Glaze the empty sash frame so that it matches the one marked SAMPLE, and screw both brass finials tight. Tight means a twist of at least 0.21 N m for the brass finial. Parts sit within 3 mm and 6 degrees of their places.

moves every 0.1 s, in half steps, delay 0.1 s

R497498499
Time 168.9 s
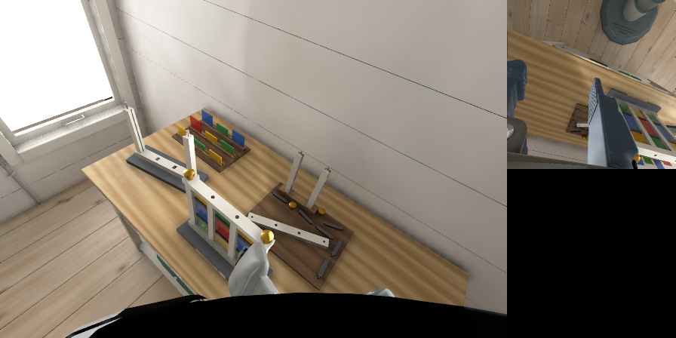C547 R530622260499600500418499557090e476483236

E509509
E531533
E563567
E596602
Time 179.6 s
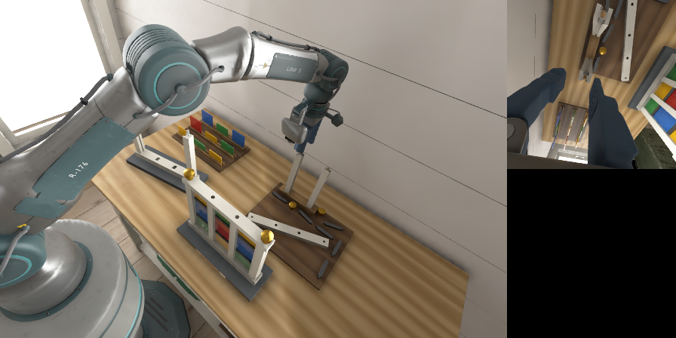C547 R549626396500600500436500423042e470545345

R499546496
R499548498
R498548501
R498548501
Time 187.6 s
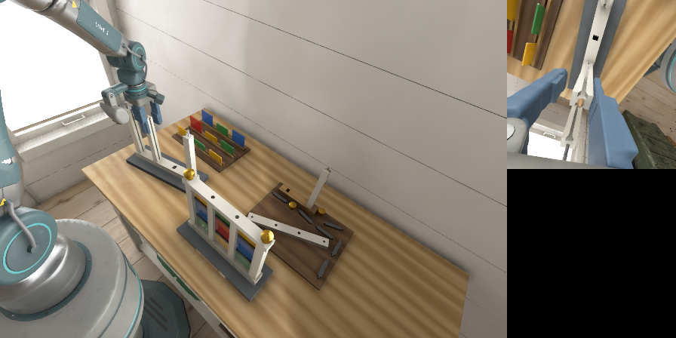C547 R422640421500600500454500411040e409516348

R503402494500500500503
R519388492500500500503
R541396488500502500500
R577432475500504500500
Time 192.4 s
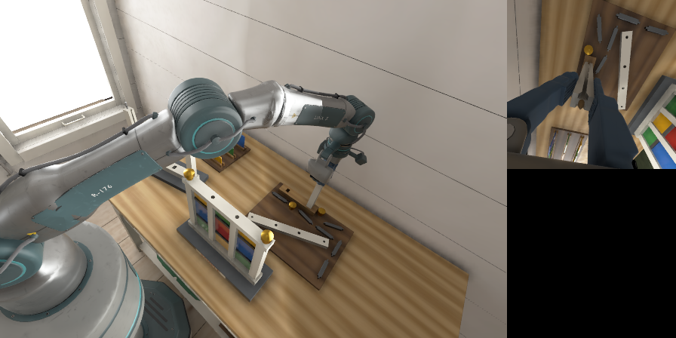C547 R570645380500600500436500423023e484562340

hold
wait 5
R494496500
R493496501
hold
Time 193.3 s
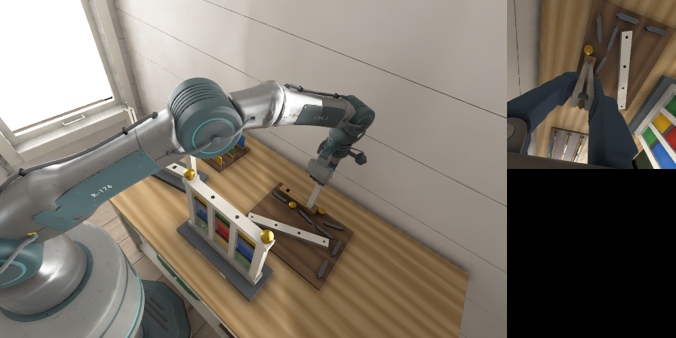C547 R569645380500600500436500423023e484562340

hold
hold
R496474498
R494448500
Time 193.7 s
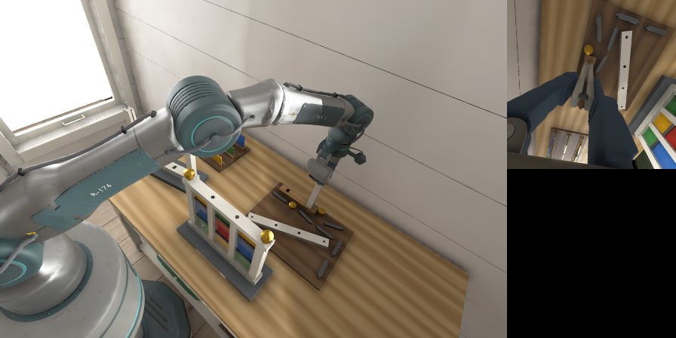C547 R569645380501600499436500423023e484561341

R492412499
R484392503
R468382509
R443390516
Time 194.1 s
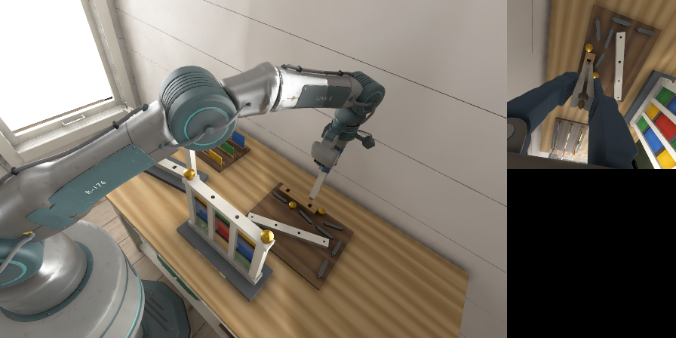C547 R568627380500600500436500423023e482557340

R415416527500496500500
R395444533500494500500
R381474538498492501500
R378492539500494503500
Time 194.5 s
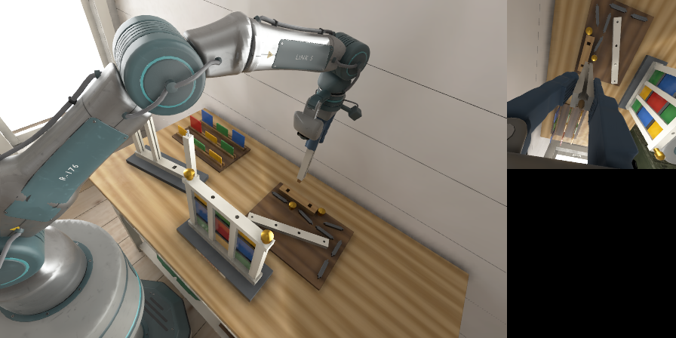C547 R550612386501600500438501422023e469540339

R377504541501494502500
R378506541501494502500
R376506541500494500500
R376508541500494503500
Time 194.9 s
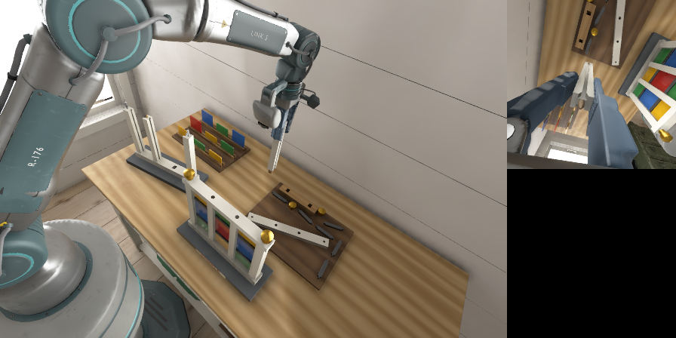C547 R526613395501600500441501419023e453527339

R376508540501494502500
R378508539501494502500
R376506539
R377506539499496503500
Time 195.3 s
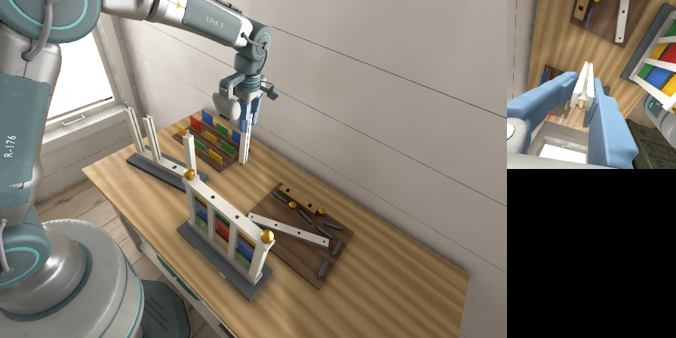C547 R501616403501600500445501417023e439519339

R378506540499494503500
R379508541501494502500
R378508540501494502500
R378510539501494502500
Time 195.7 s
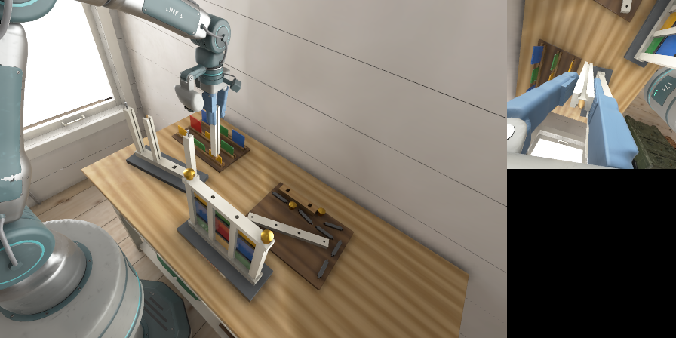C547 R477618411501600500447500415023e428515339

R378518530501492502500
R381530520501492502500
R392548497501494502500
R408560483501496502500
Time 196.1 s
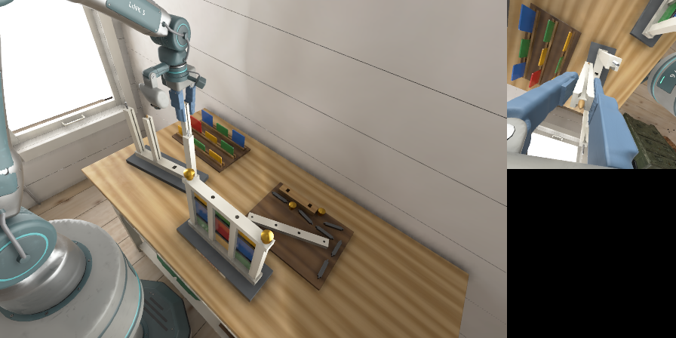C547 R452623417501600500452500412023e419513340

R435556474501496502500
R460540476
R483520484
hold
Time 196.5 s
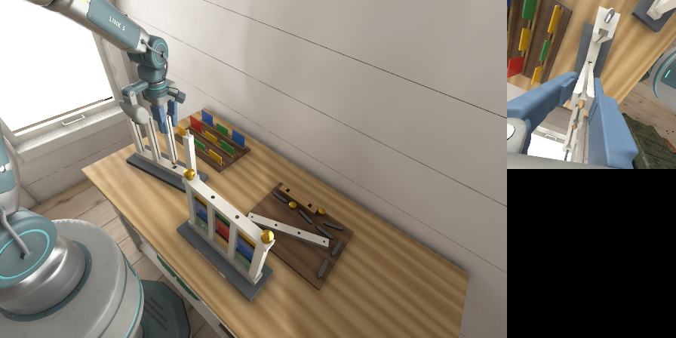C547 R440633412501600500454500411023e414512340

hold
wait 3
R501498497
R503498496
hold
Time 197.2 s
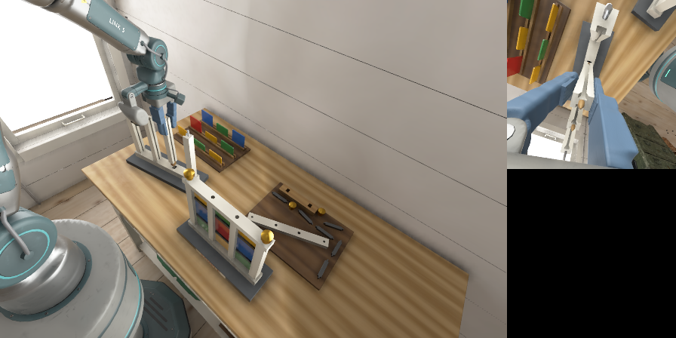C547 R440634412500600500454500411023e414512340

hold
hold
R501504497
R500512496500498500500
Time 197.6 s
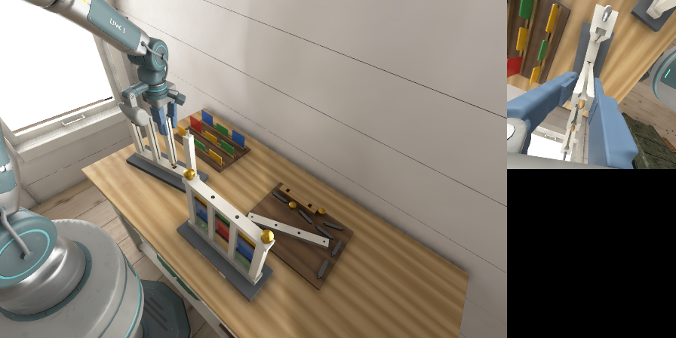C547 R441634412500600500454500411023e414512340

R500516496
R501514497
R501514497
R499516498
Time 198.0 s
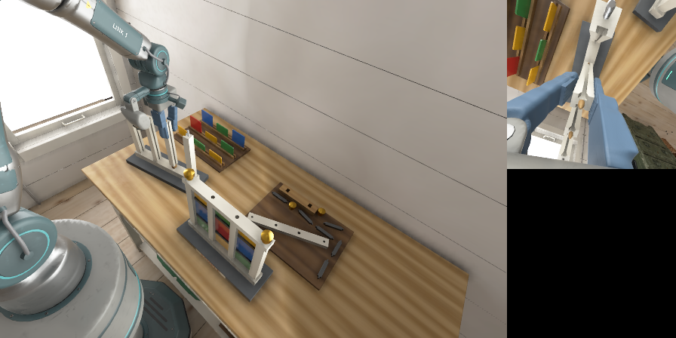C547 R441637412500600500454500411023e415513341

R499520498
R499520498
R501512497
hold
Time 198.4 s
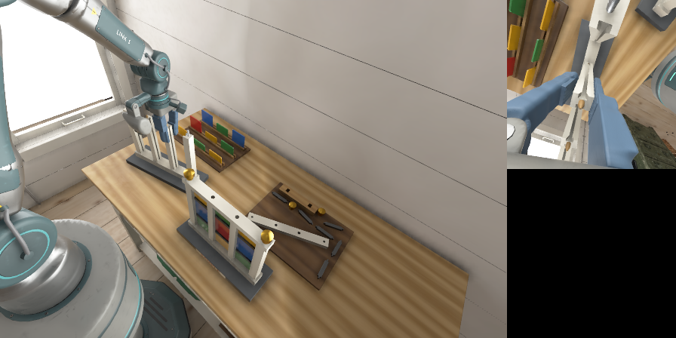C547 R441642412500600500454500411023e416514344

hold
hold
R499500498500500500517
hold
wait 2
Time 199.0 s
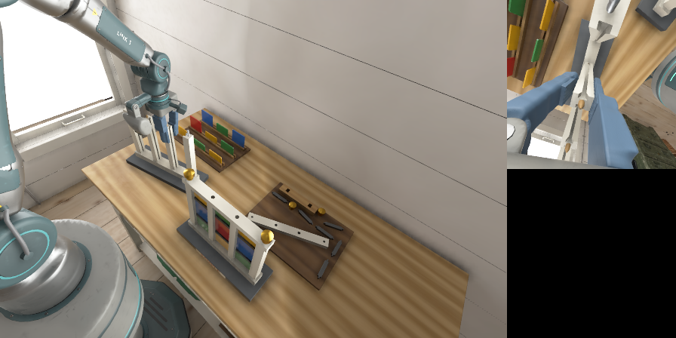C547 R441642412500600500454500411023e416514344

hold
hold
hold
hold
R497480495
